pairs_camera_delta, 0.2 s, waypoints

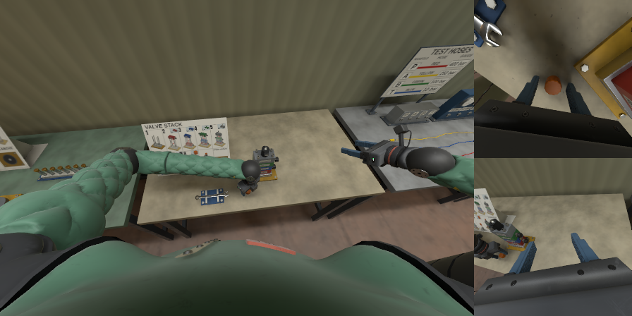R 454 -44 624, -38 -27 88, 89 -38 26, 70. L 57 171 838, 0 57 82, 76 -54 37, 54. Base. Head 1 55. Camera 809, 0 -57 -82

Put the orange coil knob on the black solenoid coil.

R: position x=+0 y=+0 z=+0 | L: position x=+0 y=+2 z=+1 rotation rx=+0.0 ry=+0.0 rz=+0.0 | base forward=+0 left=+0 turn_left=+0.0
